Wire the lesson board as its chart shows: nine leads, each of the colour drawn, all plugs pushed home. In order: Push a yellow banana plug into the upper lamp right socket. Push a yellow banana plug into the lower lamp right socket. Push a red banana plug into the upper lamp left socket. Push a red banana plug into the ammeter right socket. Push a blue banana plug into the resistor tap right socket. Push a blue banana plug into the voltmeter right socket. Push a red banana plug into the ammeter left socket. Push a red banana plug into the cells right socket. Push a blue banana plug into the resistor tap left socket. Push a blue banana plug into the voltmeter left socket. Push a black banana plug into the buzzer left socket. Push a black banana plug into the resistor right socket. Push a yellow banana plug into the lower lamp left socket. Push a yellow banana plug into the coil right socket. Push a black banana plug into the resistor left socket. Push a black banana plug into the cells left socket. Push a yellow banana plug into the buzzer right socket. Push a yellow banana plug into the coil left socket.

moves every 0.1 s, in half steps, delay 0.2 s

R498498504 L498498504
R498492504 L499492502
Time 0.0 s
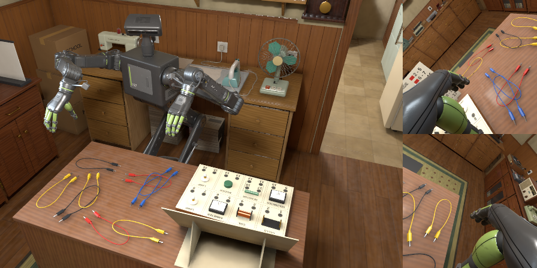C535 R359697547500600500446500416096t515488623i521606624m504606625r487607622l472604602e337663635 L481691537500600499555501584096t515512623i521394624m504394625r487393622l472396602e543692586

R499478502e503482499 L499478502e500482500
R501462503e503464499 L500460504e500466500
R500450504e503456499 L500450504e500456500
R498454504e503458499 L498452504e500456500
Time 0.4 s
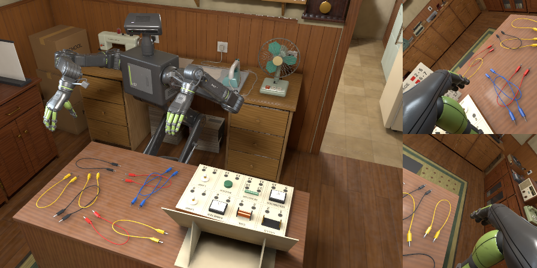C535 R359692547500600500446500416096t515488623i521606624m504606625r487607622l472604602e337659635 L481686537500600499555501584096t515512623i521394624m504394625r487393622l472396602e543688586

R499456502e503460499 L498456504e500460500
R499466502e501464498 L499466502e500470500
R498482504e498478499 L499482502e499486502
hold
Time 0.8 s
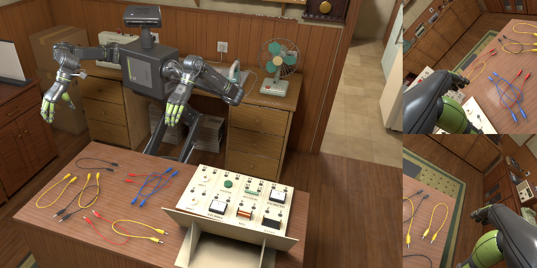C535 R359683547500600500446500416096t515488623i521606624m504606625r487607622l472604602e337650635 L481677537500600499555501584096t515512623i521394624m504394625r487393622l472396602e543679586

hold
R501496503 L500496504
hold
hold
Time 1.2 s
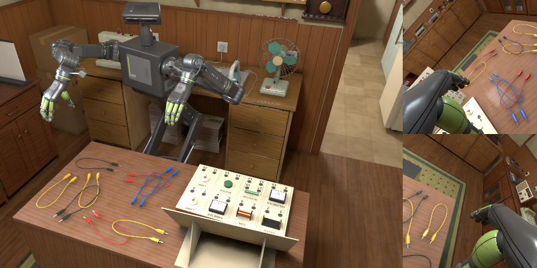C535 R359683547500600500446500416096t515488623i521606624m504606625r487607622l472604602e337649635 L481677537500600499555500584096t515512623i521394624m504394625r487393622l472396602e543678586

Ri499500500m500496500
Ri497500500m500476497r500484501l500495502
Ri496500500m501450480r500456492l502471507
Ri495500500m502447456r502439465l506443491
Rm502468458r503455448l507443463
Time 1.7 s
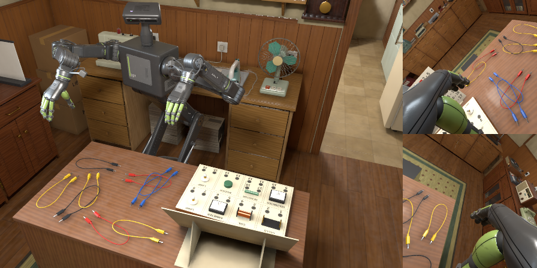C535 R359683547500600500446500416094t515488623i519606624m504588624r487595623l472600604e337649635 L481677537500600499555501584096t515512623i521394624m504394625r487393622l472396602e543678586

Rm501489476l504470455
Rl500494469
Rm500499495l500500491
Rr500501496l501500496
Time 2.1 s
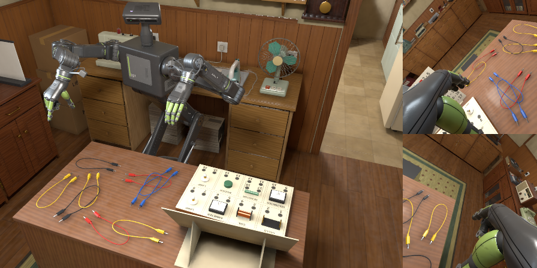C535 R359683547500600500446500416072t515488623i515605624m506544579r490540571l478538567e337649635 L481677537500600499555501584096t515512623i521394624m504394625r487393622l472396602e543678586

Lm500503500
Rr500500498 Li498500500m500520498r500513502l500503502
Rr500500499 Li496500500m500547483r501546492l502524507
Li495500500m502554459r502560468l506556494
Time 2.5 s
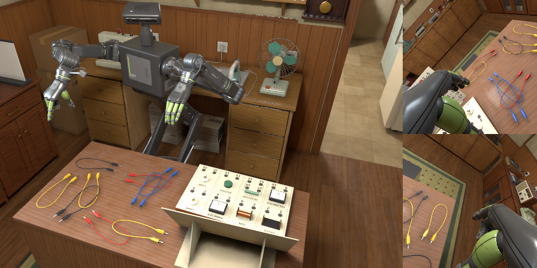C535 R359683547500600500446500416072t515488623i515605624m506544575r490540567l479539560e337649635 L481677537500600499555501584096t515512623i521394624m504396625r487394622l472396602e543678586

Lm503537455r502547450l507559464
Li498500500m502513469r502519457l504535454
Ll501507469
Ll500499487
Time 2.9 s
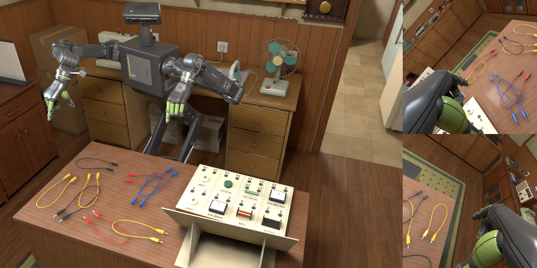C535 R359683547500600500446500416072t515488623i515605624m506544575r490540566l479539560e337649635 L481677537500600499555501584072t515512623i516396624m506456581r490460581l479460582e543678586

Lr500499497
Lr500500498
R504500502498500495500 Lr500500499
R512502498497502488500
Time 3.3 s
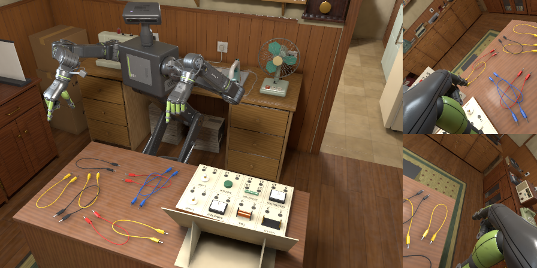C535 R359683547500600500446500416072t515488623i515605624m506544575r490540566l479539560e337649635 L481677537500600499555501584072t515512623i515394624m506456574r490460567l478461560e543678586

R520504494494506480500e501502498
R531506489492508473500
R539506486490510463500e497506501
R547504483489512454500e497504501
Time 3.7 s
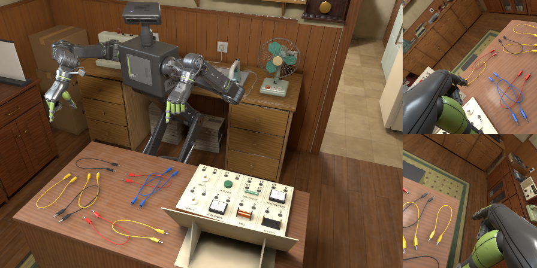C535 R363684545511599497444504418072t515488623i515605624m506544575r490540566l479539560e336650635 L481677537500600499555501584072t515512623i515394624m506456574r490460566l478461560e543678586

R552500481489516445500e497506501
R557494479490520437500e498510499
R561486476490526428500e497514497
R559474474492530418500e494516499
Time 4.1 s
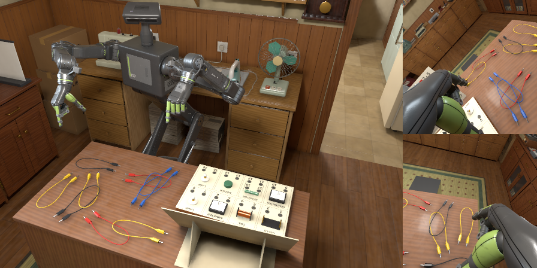C535 R376684540546588487439520423072t515488623i515605624m506544575r490540566l479539560e336652635 L481677537500600499555500584072t515512623i515394624m506456574r490460566l478461560e543678586

R553462473497534411500e494518499
R542450468501538402500e494520499
R527440464504542395500e494522499
R506434461509546388500e495518502
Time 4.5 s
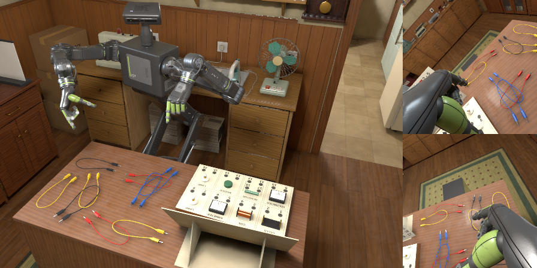C535 R390676533584544468446556436072t515488623i515605624m506544575r490540566l479539560e334655635 L481676537500600499555501584072t515512623i515394624m506456574r490460566l478461560e543678586

R484432461514546382500e495518502
R459430458517548375500e494524499
R433436458517548370500e493524501
R412452462518548368500
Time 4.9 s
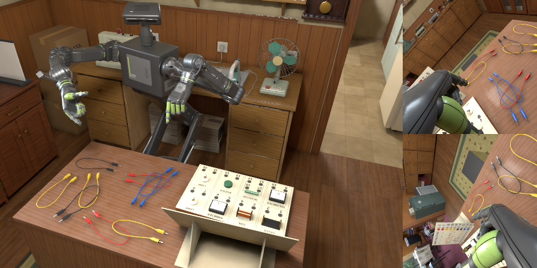C535 R390659522575475439494589456072t515488623i515605624m506544575r490540566l479539560e333659635 L481677537500600499555500584072t515512623i515394624m506456574r490460566l478461560e543678586

R397470466517546370500
R389488474515546371500
R381508483512546372500
R378530495509546375500e499524497
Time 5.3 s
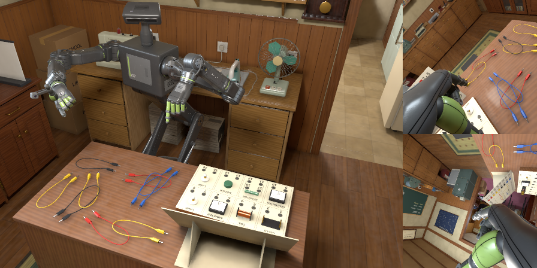C535 R367649512501445417563565457072t515488623i515605624m506544575r490540566l479539560e332663636 L481677537500600499555500584072t515512623i515394624m506456574r490460566l478461560e543678586

R378552506506548376500e500518500
R385572518504550382500e500514500
R393586530502554385500e500516500
R401594542500558389500e499520497
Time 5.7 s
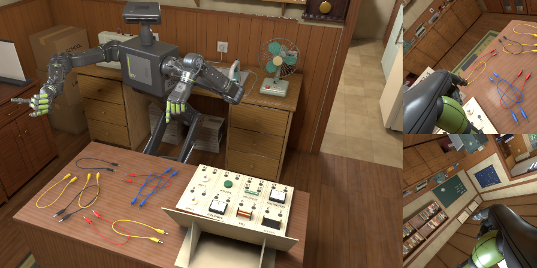C535 R337660511433486427574497433072t515488623i515605624m506544575r490540566l479539560e331668636 L481677537500600499555500584072t515512623i515394624m506456574r490460566l478461560e543679586

R408606552499562393500e498520499
R421602557498560403500e497514501
R439596561501556413500e497516503
R455580559501552422500e498512499
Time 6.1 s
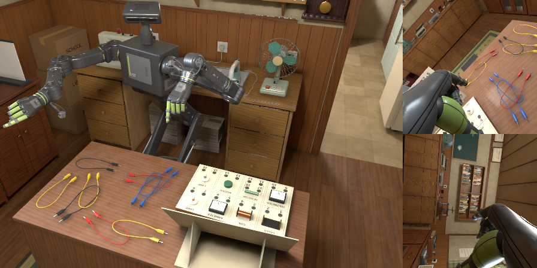C535 R315685521423551461516456412072t515488623i515605624m506544575r490540566l479539560e330671637 L481677537500600499555501584072t515512623i515394624m506456574r490460566l478461560e543679586

R467572556504548430500e500508500
R480566552506542437500e498512504
R490556548504538445500e497508501
R496550544504534451500e497510503
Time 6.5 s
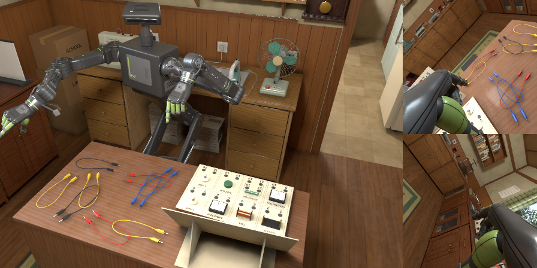C535 R307704534455588487458466416072t515488623i515605624m506544575r490540566l479539560e329674638 L481676537500600499555501584072t515512623i515394624m506456574r490460566l478461560e543678586

R502536536504528460500e499506502
R504530532505524467500
R506524527505520474500
R505514519502514479500
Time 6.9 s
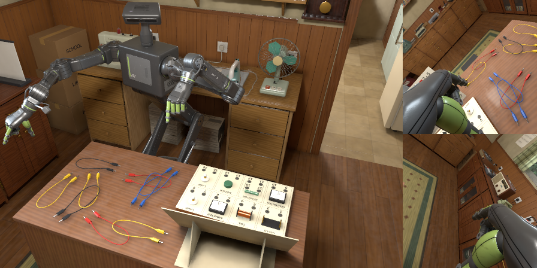C535 R308715543486599497431488429072t515488623i515605624m506544575r490540566l479539560e328676639 L481676537500600499555501584072t515512623i515394624m506456574r490460566l478461560e543679586

R503508512502510486500
R500504509
hold
hold
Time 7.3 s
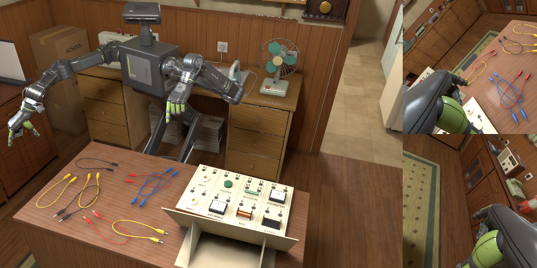C535 R310719546500600500423500436072t515488623i515605624m506544575r490540566l479539560e328677640 L481677537500600499555501584072t515512623i515394624m506456574r490460566l478461560e543679586

hold
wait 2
R498494504
hold
R500496504
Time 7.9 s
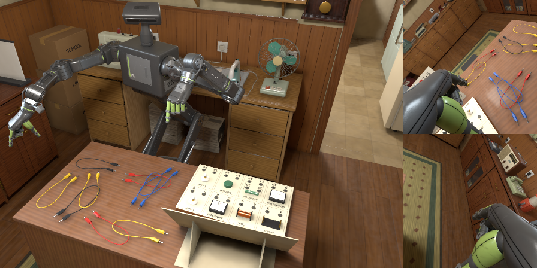C535 R309719546500600500423500436072t515488623i515605624m506544575r490540566l479539560e328677640 L481677537500600499555501584072t515512623i515394624m506456574r490460566l478461560e543679586

R500498504
hold
hold
L499498502
L502508496500504500500
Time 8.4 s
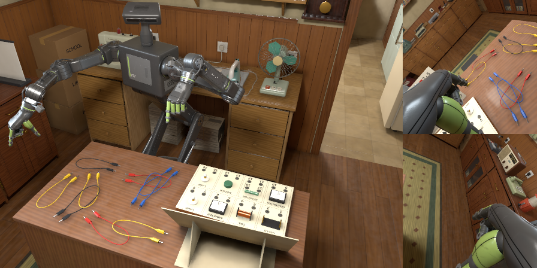C535 R309719547500600500423500436072t515488623i515605624m506544575r490540566l479539560e328677640 L481677537500600499555501584072t515512623i515394624m506456574r490460566l478461560e543679586

L504526486503512499500
L509546475504522500500
L513566466504528502500e502536512
L519584462502530501500e504540517
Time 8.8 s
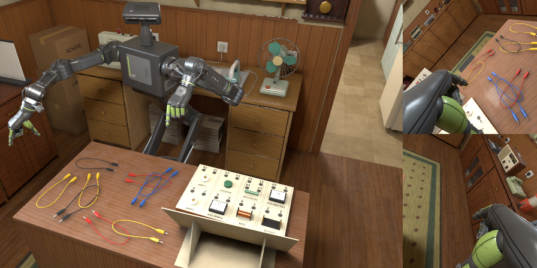C535 R309719547500600500423500436072t515488623i515605624m506544575r490540566l479539560e328677640 L482682533500600501562499578072t515512623i515394624m506456574r490460566l478461560e543682587

L525594463499530502500e504542521
L530596467497528501500e502542520
L530588476496522500500e502536520
L524570484496516500500e503528519
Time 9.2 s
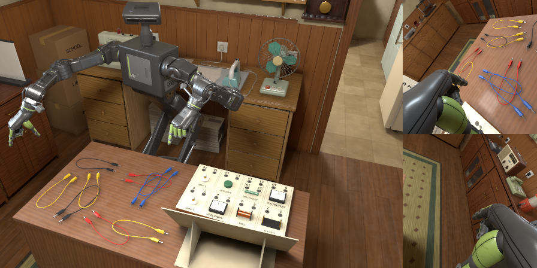C535 R310719547500600500423500436072t515488623i515605624m506544575r490540566l479539560e328677640 L487703524500600502578499562072t515512623i515394624m506456574r490460566l478461560e544691591

L516542494496510500500e502516512
L507516499
hold
hold
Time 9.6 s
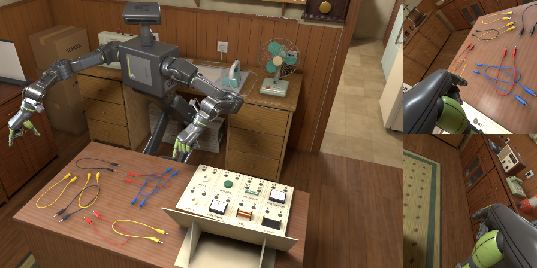C535 R310719547500600500423500436072t515488623i515605624m506544575r490540566l479539560e328677640 L491714522500600500583500555072t515512623i515394624m506456574r490460566l478461560e544695594

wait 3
L500496504
L499494506
hold
hold
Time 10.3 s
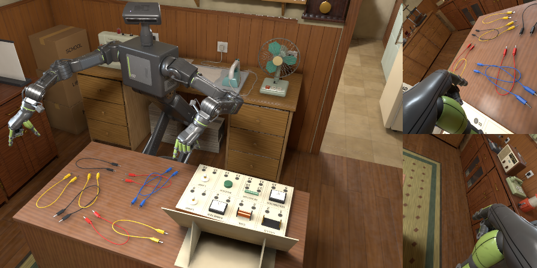C535 R309719547500600500423500436072t515488623i515605624m506544575r490540566l479539560e328677640 L491713522500600500583500556072t515512623i515394624m506456574r490460566l478461560e544696594

hold
B500502501
B501509507
B501521517
B502533526
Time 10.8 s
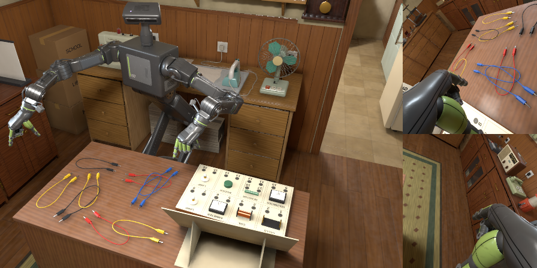C535 R310719546500600500423500436072t515488623i515605624m506544575r490540566l479539560e329677638 L492713522500600500583500556072t515512623i515394624m506456574r490460566l478461560e546696594

B502542533
B502548538
B502551541
B502551541
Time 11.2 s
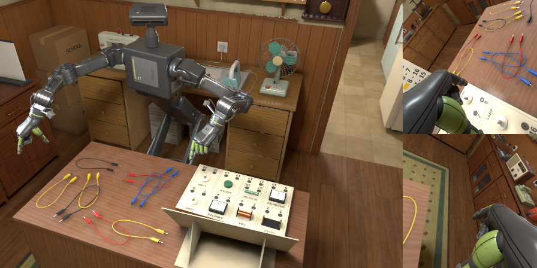C535 R334719526500600500429500429072t515488623i515605624m506544575r490540566l479539560e347677618 L517713518500600500578500563072t515512623i515394624m506456574r490460566l478461560e567696595

B501548538
B501541533
B502532526
B501521517
